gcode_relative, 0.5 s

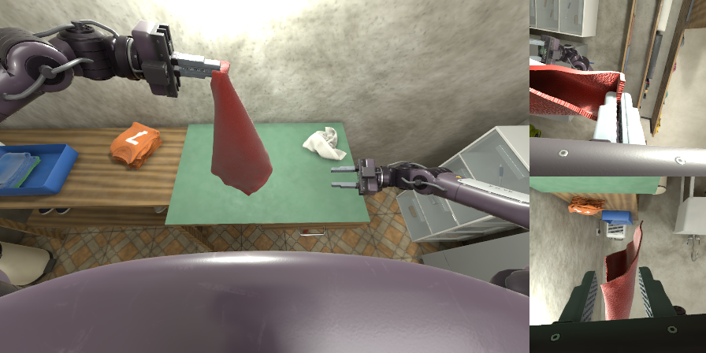R 451 -238 273, 14 96 -26, -98 11 -14, 42. L 488 96 627, 5 -99 -16, 7 -16 99, 3. Base. Head 0 60. Camera 123 -1 853, 50 0 -87, 0 -100 0

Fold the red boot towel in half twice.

T2 G91 G1 X-1.7 Y1.4 Z0.9 A0.2 B-0.1 C-7.6 S0.4
